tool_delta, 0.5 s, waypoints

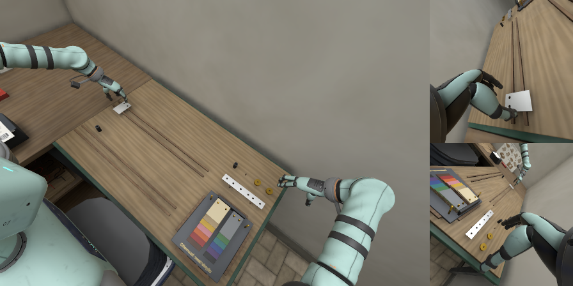R 316 573 177, 0 100 0, -79 0 61, 81, tips 13 -10 103, 18 89 104, 3 90 105. L -350 680 604, 1 100 0, -100 1 8, 35, tips 13 -7 105, 13 -72 106, 5 -36 62. Base. Camera 1599, 10 85 51, 99 -11 0

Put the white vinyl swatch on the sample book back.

R500500500t500500500i500500500m500500500 L501499508500500554501t500500500i500500500m500500501 B500500500
